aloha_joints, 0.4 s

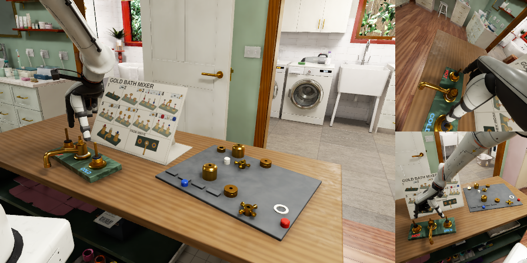R joints 2 22 109 41 45 -97, 625 107 133, -7 6 -100, 70 71 -1, 98, tips 21 -15 175, 22 148 176, 9 60 110, -14 57 94, -31 56 85. Torso joints 547. Base. Camera -191 -369 464, 93 6 -36, 8 -100 2
[0.040, 0.383, 1.900, 0.714, 0.781, -1.688, 0.72, 0.021, -0.015, 0.175, 0.022, 0.148, 0.176, 0.009, 0.060, 0.110, -0.014, 0.057, 0.094, -0.031, 0.056, 0.085, 0.547, 0.000, 0.000, 0.000]

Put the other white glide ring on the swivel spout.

[0.066, 0.366, 1.925, 0.716, 0.794, -1.721, 0.61, 0.021, -0.005, 0.177, 0.022, 0.139, 0.178, 0.009, 0.061, 0.106, -0.014, 0.057, 0.094, -0.030, 0.056, 0.085, 0.547, 0.000, 0.000, 0.000]
